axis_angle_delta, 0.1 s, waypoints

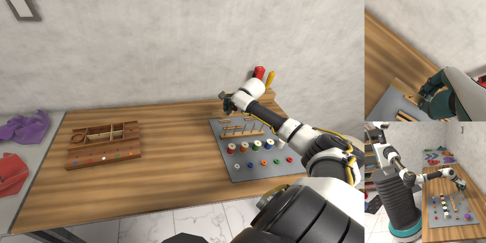R 444 -621 900, 0 -1 -100, 88 -47 0, 0, tips 15 40 124, 23 54 125, 6 54 125, -10 41 57, -21 40 52. Base. Head -37 43. Camera 74 -57 1452, 56 -44 -70, -60 -80 2

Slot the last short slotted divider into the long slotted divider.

position: -0.8 5.5 1.2; rotation: 0.96 0.26 0.08 0.4; thumb: 0.2 1.4 -0.5; index: -0.1 -0.6 -0.3; middle: 0.0 -0.7 -0.3; ring: 0.0 0.1 -0.1; little: 0.0 0.0 0.0
base: 0.0 0.0 0.0
head: 0.1 0.0
